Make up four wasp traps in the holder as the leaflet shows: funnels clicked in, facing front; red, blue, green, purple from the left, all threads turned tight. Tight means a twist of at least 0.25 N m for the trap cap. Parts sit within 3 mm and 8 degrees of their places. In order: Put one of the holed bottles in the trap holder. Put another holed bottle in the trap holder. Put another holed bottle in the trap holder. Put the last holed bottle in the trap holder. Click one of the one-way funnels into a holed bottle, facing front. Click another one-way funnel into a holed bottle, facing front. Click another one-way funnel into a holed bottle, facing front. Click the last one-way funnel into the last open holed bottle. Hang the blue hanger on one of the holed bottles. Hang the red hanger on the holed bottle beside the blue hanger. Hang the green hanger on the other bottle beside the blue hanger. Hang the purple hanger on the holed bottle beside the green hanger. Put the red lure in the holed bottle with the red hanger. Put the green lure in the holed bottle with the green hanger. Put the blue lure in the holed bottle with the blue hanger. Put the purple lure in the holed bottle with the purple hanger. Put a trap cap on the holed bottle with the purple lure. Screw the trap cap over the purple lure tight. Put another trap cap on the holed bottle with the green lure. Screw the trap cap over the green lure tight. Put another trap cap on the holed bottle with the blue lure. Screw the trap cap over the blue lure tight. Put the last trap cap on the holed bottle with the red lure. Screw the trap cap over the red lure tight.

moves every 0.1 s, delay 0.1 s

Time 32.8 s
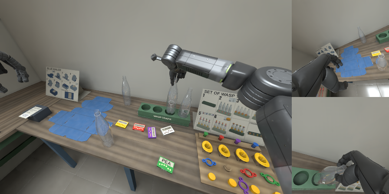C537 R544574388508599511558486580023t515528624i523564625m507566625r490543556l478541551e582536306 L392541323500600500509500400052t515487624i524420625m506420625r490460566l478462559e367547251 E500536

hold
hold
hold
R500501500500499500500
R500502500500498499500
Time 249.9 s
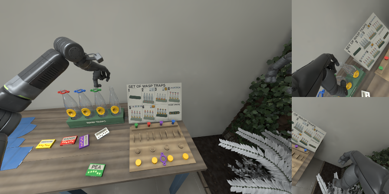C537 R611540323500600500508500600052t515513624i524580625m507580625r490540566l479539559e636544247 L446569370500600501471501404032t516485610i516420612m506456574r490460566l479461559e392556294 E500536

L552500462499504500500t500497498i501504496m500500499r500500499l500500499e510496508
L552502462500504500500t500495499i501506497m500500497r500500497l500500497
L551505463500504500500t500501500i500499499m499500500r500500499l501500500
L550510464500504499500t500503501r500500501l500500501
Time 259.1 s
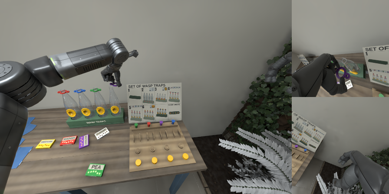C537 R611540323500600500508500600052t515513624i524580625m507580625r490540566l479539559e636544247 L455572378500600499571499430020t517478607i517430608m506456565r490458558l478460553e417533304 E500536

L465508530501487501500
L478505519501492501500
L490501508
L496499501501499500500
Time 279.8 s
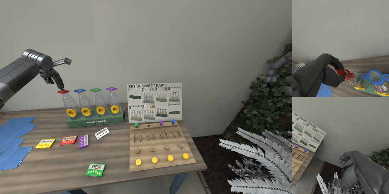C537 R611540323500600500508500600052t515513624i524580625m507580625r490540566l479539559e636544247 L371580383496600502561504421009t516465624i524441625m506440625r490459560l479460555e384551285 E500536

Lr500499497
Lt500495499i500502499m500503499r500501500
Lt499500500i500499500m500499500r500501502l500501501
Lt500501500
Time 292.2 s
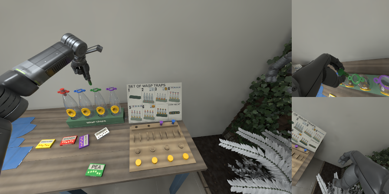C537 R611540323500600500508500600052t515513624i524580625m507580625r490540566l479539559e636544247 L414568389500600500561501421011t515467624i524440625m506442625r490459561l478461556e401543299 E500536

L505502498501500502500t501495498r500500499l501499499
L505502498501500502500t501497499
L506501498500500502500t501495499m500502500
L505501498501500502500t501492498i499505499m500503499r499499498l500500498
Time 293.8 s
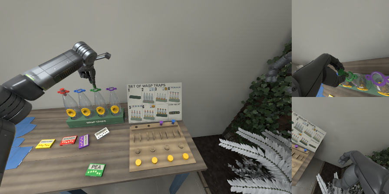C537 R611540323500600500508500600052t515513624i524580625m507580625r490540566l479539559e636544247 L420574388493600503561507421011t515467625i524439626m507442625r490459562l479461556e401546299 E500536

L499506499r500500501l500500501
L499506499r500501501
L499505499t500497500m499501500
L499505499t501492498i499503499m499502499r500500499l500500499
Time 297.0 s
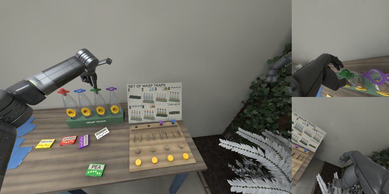C537 R611540323500600500508500600052t515513624i524580625m507580625r490540566l479539559e636544247 L420581388493600503561507421033t515477624i524429625m506430626r490460566l478461559e400550299 E500536

L499484499t500502500i499498500m500497500e502490500
L499476499t500503500i499497500m500496500e503485500
L499474498i500497500
L500481498
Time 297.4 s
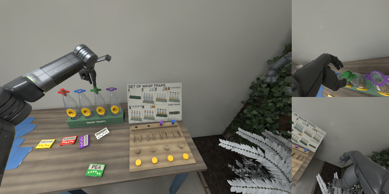C537 R611540323500600500508500600052t515513624i524580625m507580625r490540566l479539559e636544247 L420576388493600503561507421037t515479624i523427626m506426626r490460566l478461559e400547299 E500536

L500490499
hold
L498499499
hold
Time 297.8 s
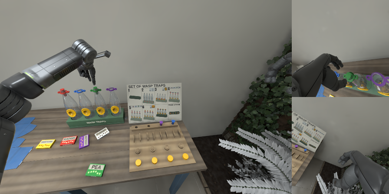C537 R611541323500600500508500600052t515513624i524580625m507580625r490540566l479539559e636544247 L420572388493600503561507421039t515480624i524426626m506426626r490460566l478461559e401545299 E500536

B501496500
B502485500
B504471501
B506461501
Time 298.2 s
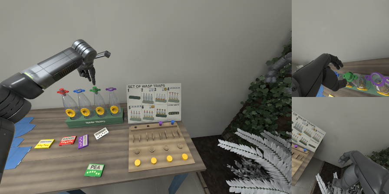C537 R611540323501600500508500600052t515513624i524580625m507580625r490540566l479539559e637544247 L420573388493600503561506421039t515480624i524426626m506426626r490460566l478461559e402545299 E500536

B507459501
B506465500
B504478501
hold
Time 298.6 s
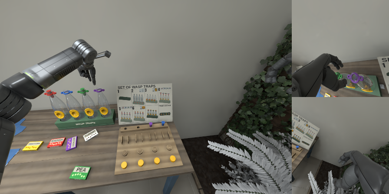C537 R611542323499600500508500600052t515513624i524580625m507580625r490540566l479539559e632544246 L419572388492600503560507421039t515480624i524426626m506426626r490460566l478461559e397545299 E500536

hold
hold
hold
hold
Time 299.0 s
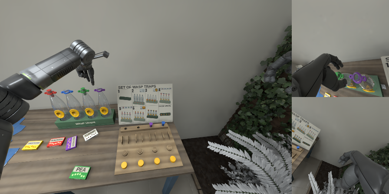C537 R610539322501600500508500600052t515513624i524580625m507580625r490540566l479539559e638544248 L419573388493600503561506421039t515480624i524426626m506426626r490460566l478461559e402545299 E500536

hold
hold
hold
hold
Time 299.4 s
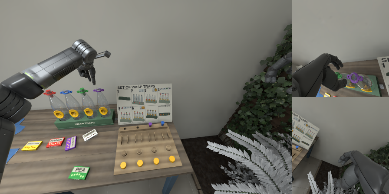C537 R611541323500600500508500600052t515513624i524580625m507580625r490540566l479539559e635544247 L420572388492600503561507421039t515480624i524426626m506426626r490460566l478461559e400545299 E500536

hold
hold
L523499495500504500500
L546499491500508500500
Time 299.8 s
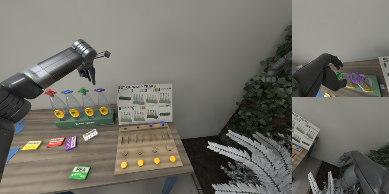C537 R611540323500600500508500600052t515513624i524580625m507580625r490540566l479539559e636544247 L420572388493600503561507421039t515480624i524426626m506426626r490460566l478461559e402545299 E500536

L562499489499510499500
L562498489499510499500e520497511
L562498488499511499500e522496511
L561498488500511499500e525496512
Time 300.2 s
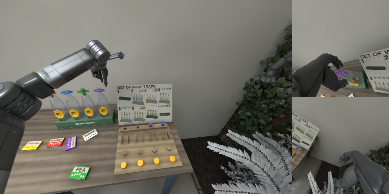C537 R611541323500600500508500600052t515513624i524580625m507580625r490540566l479539559e636544247 L442573385494600503550506414039t515480624i524426626m506426626r490460566l478461559e406546302 E500536

L561500488499511499500e526499511
L560498489499510499500e529497511
L561499489499510499500e532497511
L561502488499511499500e534499511
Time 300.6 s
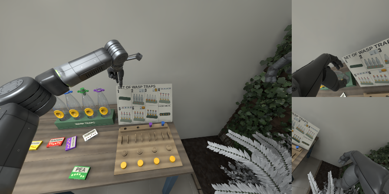C537 R611540323500600500508500600052t515513624i524580625m507580625r490540566l479539559e636544247 L466572381495600503537505407039t515480624i524426626m506426626r490460566l478461559e416544307 E500536

L560507488499511499500e533501509
L557514489500512499500
L553526490500512499500
L546535491499512499500
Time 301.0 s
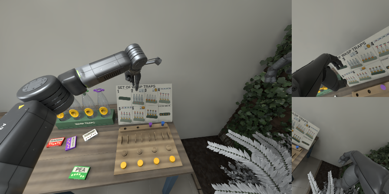C537 R611541323500600500508500600052t515513624i524580625m507580625r490540566l479539559e636544247 L489576377496600503523503403039t515480624i524426626m506426626r490460566l478461559e428544310 E500536

L539545492499511498500
L534550494499511498500
L531553494500510499500e515528502
L531553494500510499500e517527501
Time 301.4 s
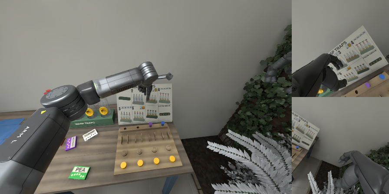C537 R611541323500600500508500600052t515513624i524580625m507580625r490540566l479539559e636544247 L504593375498600501509502400039t515480624i524426626m506426626r490460566l478461559e436553312 E500536

L531553493500511499500e517526500
L531554493499511499500e520528499
L530553494499511499500e522527498
L530553494500510499500
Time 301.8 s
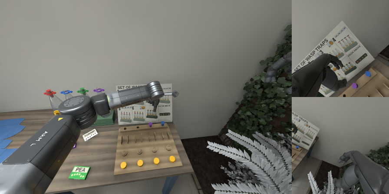C537 R611541323500600500508500600052t515513624i524580625m507580625r490540566l479539559e636544247 L516614372498600501495501400039t515480624i524426626m506426626r490460566l478461559e442563313 E500536

L530552494500510499500
L529551493500510499500
L522538495500508499500
L514525496500505499500
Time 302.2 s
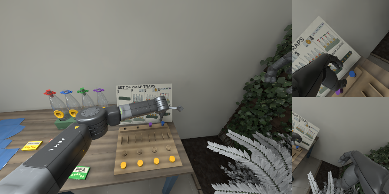C537 R611541323500600500508500600052t515513624i524580625m507580625r490540566l479539559e635544247 L528634370499600500481500402039t515480624i524426626m506426626r490460566l478461559e451574310 E500536

L506510499
hold
hold
hold
hold
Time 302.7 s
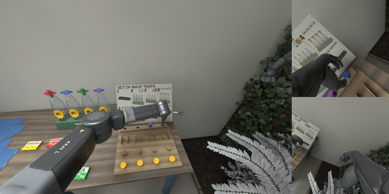C537 R610541323500600500508500600052t515513624i524580625m507580625r490540566l479539559e635544247 L531639370500600500478500402039t515480624i524426626m506426626r490460566l478461559e455578309 E500536

L499506498
L499514498
L500520498500501500500
L500519499
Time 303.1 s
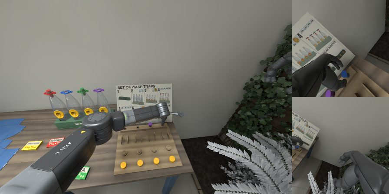C537 R610541323500600500508500600052t515513624i524580625m507580625r490540566l479539559e635544247 L531642370500600500478500402039t515480624i524426626m506426626r490460566l478461559e456580309 E500536

L499512498
L499505498
hold
Lt500496500i500503500m500503500
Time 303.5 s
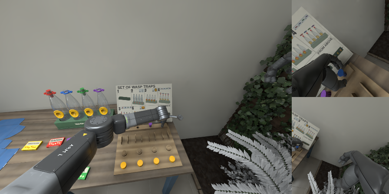C537 R610541323500600500508500600052t515513624i524580625m507580625r490540566l479539559e635544247 L531647370500600500478500403039t515480624i524426626m506426626r490460566l478461559e457583308 E500536

Lt500491500i500509500m500509500
Lt500487500i500513500m500513500
Lt500497500i500504500m500503500
Lt501494499i499503499m500503499r500500499l501499499
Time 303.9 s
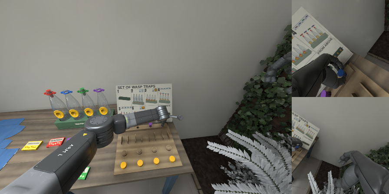C537 R610541323500600500508500600052t515513624i524580625m507580625r490540566l479539559e635544247 L531647370500600500478500403019t515470625i524436626m506436626r490460566l478461559e457583308 E500536

Lt500499500i500503500m500503500r500499500l501500500
Lt500497500i500505500m500505500
Lt500501500i501500500m500501500r500500501l500500501
Lt500494499i499502499m500503499r500500499l500500499
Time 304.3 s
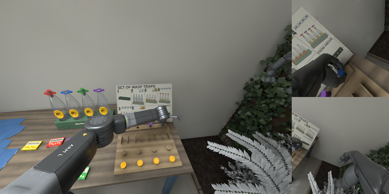C537 R610541323500600500508500600052t515513624i524580625m507580625r490540566l479539559e635544247 L531647370500600500478500403014t515468624i524440626m506439626r490459566l479461559e457583308 E500536

Lt500498500i500501500m500502500r500501500l500500501
Lt500498500m500502500l501500500
Lt501495498i500503499m500503498r500500498l500500499
Lt501490496i499505498m500504497r500500497l500500497
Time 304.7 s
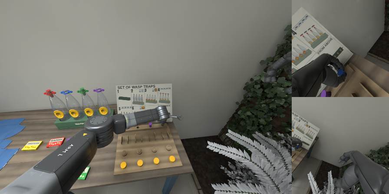C537 R610541323500600500508500600052t515513624i524580625m507580625r490540566l479539559e635544247 L531647370500600500478500403012t515467624i524440625m506440625r490460566l479461560e457583308 E500536

Lt501491497m500503498r500500497l501500497
Li499505499m500504499r500500497l501499497
Lr500500497
Lr500500497l500500498
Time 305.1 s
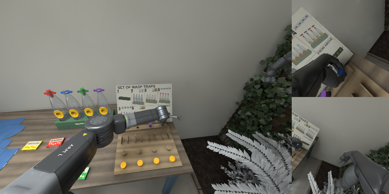C537 R610541323500600500508500600052t515513624i524580625m507580625r490540566l479539559e635544247 L531647370500600500478500403009t515465623i524441625m506441624r490460562l479460556e457583308 E500536

Lt501491498r500500497l500500498
hold
Lr500499497l500499498
L499492499e500494502
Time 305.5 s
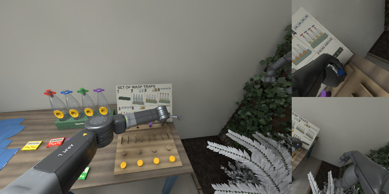C537 R610541323500600500508500600052t515513624i524580625m507580625r490540566l479539559e635544247 L531647370500600500478500403009t515465624i524441625m506441625r490460559l479460553e457583308 E500536

L499481499t501493498m500503499l500499498e498488504
L497468500501499499500t501495498i499504499m500502499r499499499e494482507
L494458500t500496499i499503499r499498499l500499499
L484453501500497500500r500498500
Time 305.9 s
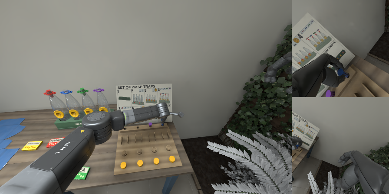C537 R610541323500600500508500600052t515513624i524580625m507580625r490540566l479539559e635544247 L530639370500600501478501402010t515466624i524441625m506441625r490459557l478459551e455579309 E500536

L473450502500496500500t500494499l500500501
L463448503500494500500t501493498
L460448503500494500500e467472505
L460448503499494500500t501495498
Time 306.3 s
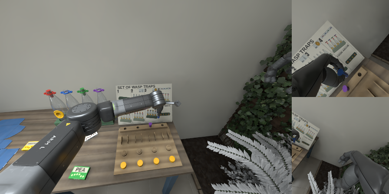C537 R610541323500600500508500600052t515513624i524580625m507580625r490540566l479539559e635544247 L520621371500600501484501401010t515465624i523441625m506441625r490457557l478459552e445571312 E500536

L461449503499494500500
L460449503499494500500t501494498
L460449503500494500500t501492498i499505499m500503499l501500499
L460449503500494500500t501491497i499505498r499500499e475473496
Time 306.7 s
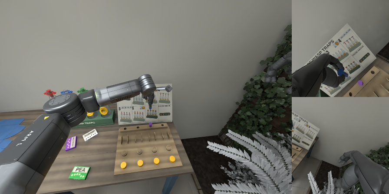C537 R611541323500600500508500600052t515513624i524580625m507580625r490540566l479539559e636544247 L506601372501600500492500400010t515465624i523441625m506441625r490457557l478459552e433561312 E500536

L460449503500493500500i499506498m500504499e477471495
L459450503500493500500
L458451502500494500500
L455454503500494500500
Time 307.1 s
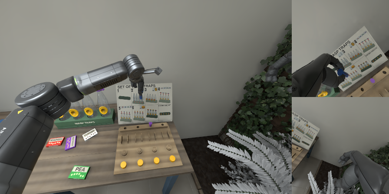C537 R611540322500600500508500600052t515513624i524580625m507580625r490540566l479539559e636544247 L491582374501600501501501400009t515465623i523441625m506441625r490458556l479459551e423549310 E500536

L451458504499493501500r500499499l500499500
L446464504499493501500
L443469505500493500500e473487487
L441476505500493500500e471490485
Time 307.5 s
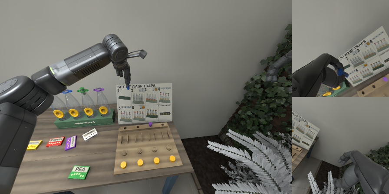C537 R611539322500600500508500600052t515513624i524580625m507580625r490540566l479539559e636544247 L472567375500600500509500400009t515465623i523441625m506441625r490457556l478458551e415543306 E500536

L438481505500493500500e472492485
L437489505500494500500e472497484
L437494505500494500500
L437497505500494500500
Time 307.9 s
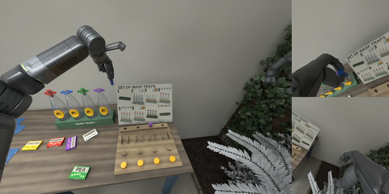C537 R611540323500600500508500600052t515513624i524580625m507580625r490540566l479539559e636544247 L449561378500600500518500402009t515465623i523441625m506441625r490457556l478458551e404541300 E500536

L436497505500494500500
L435499505500494501500
L435499505500493501500
L436499505501493500500e483501486
